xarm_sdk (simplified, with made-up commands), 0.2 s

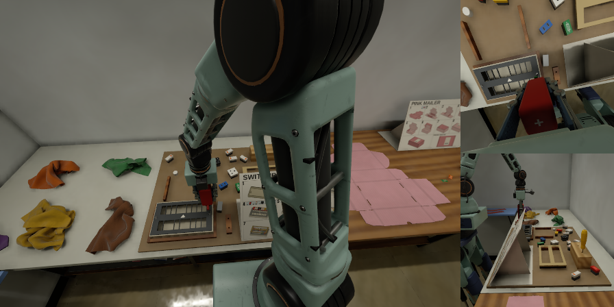R 336 191 195, -1 -1 -100, 5 -100 1, 41. Base. Camera 0 129 780, 69 -5 -73, -8 -100 0
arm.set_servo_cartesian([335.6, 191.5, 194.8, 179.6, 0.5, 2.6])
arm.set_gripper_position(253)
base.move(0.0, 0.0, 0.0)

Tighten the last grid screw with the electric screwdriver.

arm.set_servo_cartesian([335.6, 203.5, 212.8, 179.4, 0.4, 2.6])
arm.set_gripper_position(195)
base.move(0.1, -0.1, 0.0)
